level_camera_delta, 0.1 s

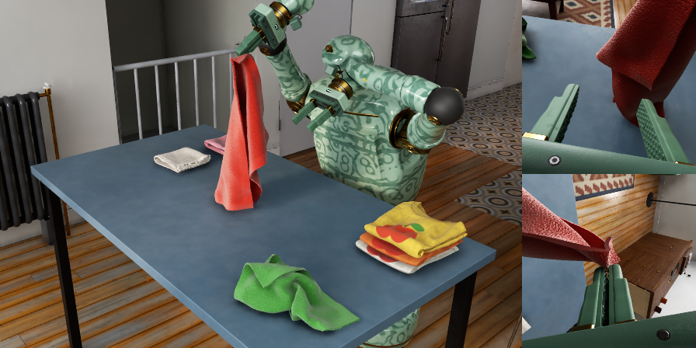R -48 297 1475, -69 61 -38, -35 -75 -56, 3. L 118 486 1470, -73 54 -42, -50 0 86, 60. Base. Camera 1553, 0 40 92, 100 0 0

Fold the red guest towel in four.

R507512487500500500501 L494510511500495501500 B500500500
